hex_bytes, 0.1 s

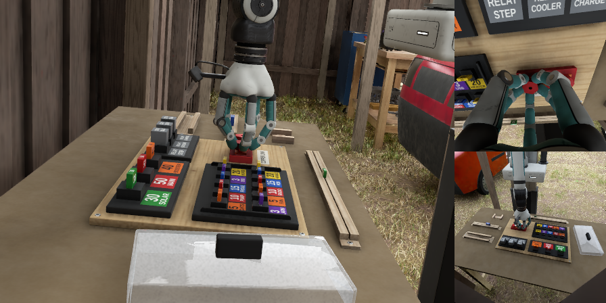R 48 245 980, 0 100 0, 88 0 47, 23, tips 0 -18 147, 18 -7 147, 12 17 146, -12 15 146, -18 -6 146. Base. Camera 1153, 2 26 96, 100 -8 0

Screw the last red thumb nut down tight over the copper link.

800800800800800800F1F8007978308837AD85683688D84F79986184E7857F7842800800800
